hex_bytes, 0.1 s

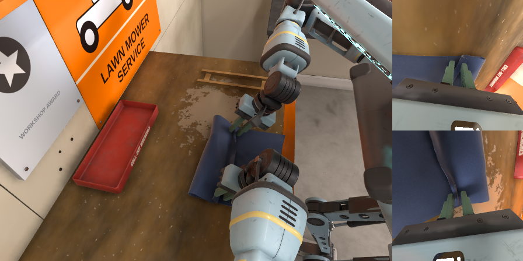R 95 650 549, -51 86 6, -83 -51 23, 18. L 38 651 328, -46 86 20, -84 -50 22, 17. Base. Camera 1518, -4 76 65, 100 5 0

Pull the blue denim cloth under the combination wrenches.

8137F678583F7F57FFBF37F87FD7888547E77EBBFD800800800
